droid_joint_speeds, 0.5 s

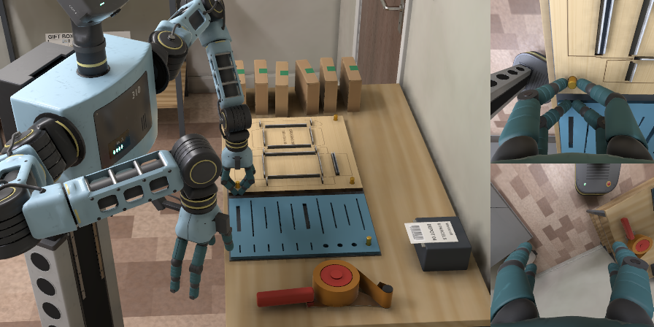R joints 118 60 -102 108 -73 98 138, 438 -254 1168, 0 0 -100, 0 100 0, 112, tips 19 -66 131, 19 66 131, -19 66 131, -19 -66 131. L joints 64 104 -123 133 -134 47 74, 186 374 832, 0 0 -100, 88 47 0, 11, tips 19 14 131, 19 -14 131, -19 -8 131, -19 8 131. Torso joints 783. Base. Camera 937 -1082 2056, -37 73 -57, 90 44 -2

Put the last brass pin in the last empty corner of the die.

[0.00, -0.01, 0.00, -0.01, 0.00, 0.00, 0.00, 0.00, 0.000, 0.000, 0.000, 0.000, 0.000, 0.000, 0.000, 0.000, 0.000, 0.000, 0.000, 0.000, 0.09, -0.10, 0.33, 0.02, 0.39, 0.30, -0.38, 0.81, 0.000, 0.006, 0.000, 0.000, -0.005, -0.002, 0.000, -0.018, 0.000, 0.000, 0.017, 0.000, 0.000, 0.000, 0.000, 0.000]
